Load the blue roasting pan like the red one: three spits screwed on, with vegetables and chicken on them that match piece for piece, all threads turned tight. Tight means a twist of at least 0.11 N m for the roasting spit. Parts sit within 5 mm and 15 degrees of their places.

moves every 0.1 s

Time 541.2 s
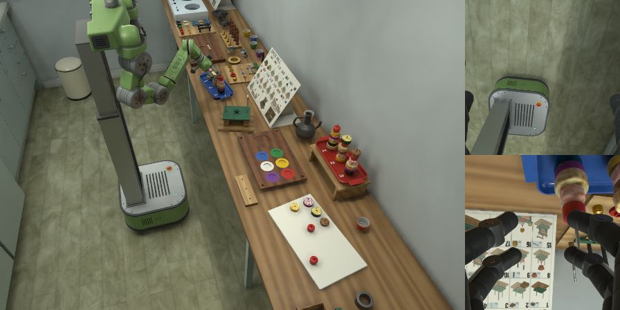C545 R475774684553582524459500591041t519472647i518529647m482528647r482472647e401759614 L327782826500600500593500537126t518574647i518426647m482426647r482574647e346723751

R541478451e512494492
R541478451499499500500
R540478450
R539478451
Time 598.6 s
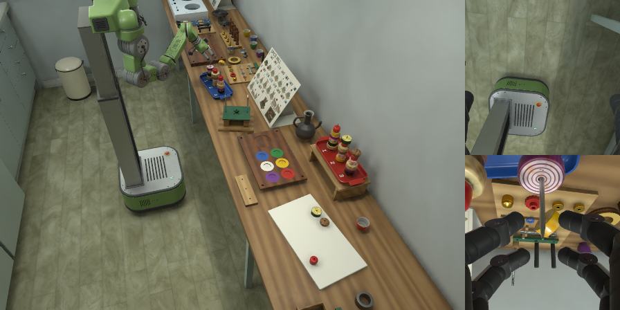C545 R465780741553582523461500592028t518478646i518521646m482522645r482480645e396757666 L321782866500600500594500535126t518574647i518426647m482426647r482574647e339723791

R500527498t500501500i500499500m500500501r500499501
R499517498i500498500m500499500r500500501
R499506498t500498501i500502501m500501501r500498501
Rt500501500i500499500m500498500r500501500
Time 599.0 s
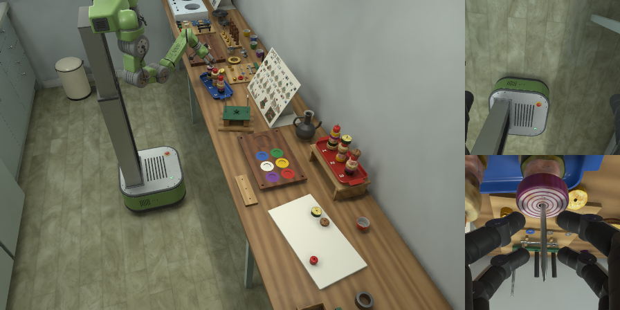C545 R466787741553582523460500592027t518478646i518521646m482522646r482479646e395760664 L321782866500600500594500535126t518574647i518426647m482426647r482574647e339723791

Rt500499501i500501501m500501501r500499501
Rt500501500i500498500m500498500r500502500
Ri500501500m500500501r500499500
Rt500501500
R499496499t500497500i500505500m500504500r500495500
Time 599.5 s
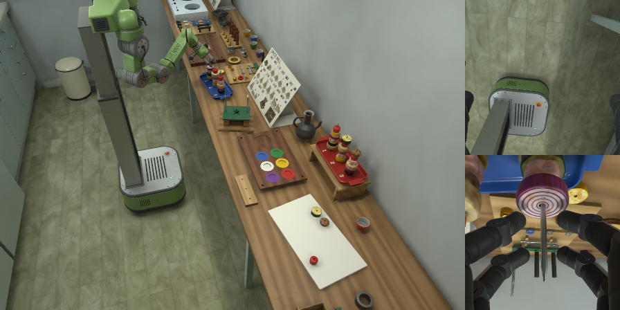C545 R466787741553582523460500592026t518479646i518521646m482521647r482479646e395760664 L321782866500600500594500535126t518574647i518426647m482426647r482574647e339723791

R500484499499500502500t500491500i500509500m500509499r500491500
R502471499498501506500t500489500i500511500m500511499r500489500
R509459501496502511500m500509500
R516455502494504514500
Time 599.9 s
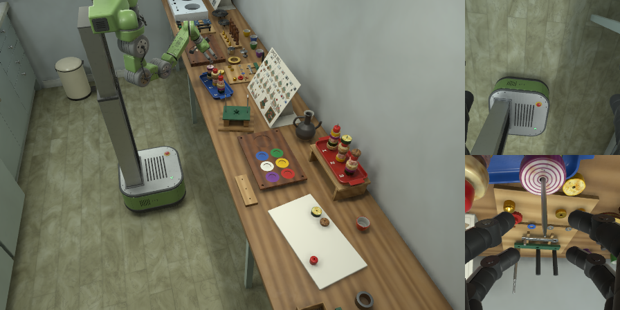C545 R467776741546587519462500592047t518468647i518531646m482531646r482469646e400752669 L321782866500600500594500535126t518574647i518426647m482426647r482574647e339723791

R522465502494506515500
R522479502495507514500
R513490500497504508500
R503496498499501502500
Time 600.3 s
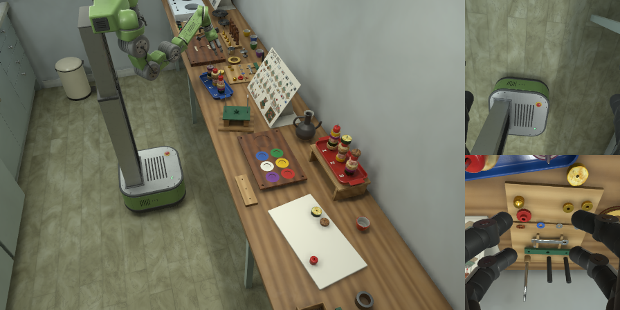C545 R475766742530595510469500595050t518467647i518533646m482533647r482467646e412735679 L321782866500600500594500535126t518574647i518426647m482426647r482574647e339723791

hold
hold
R499499499
hold
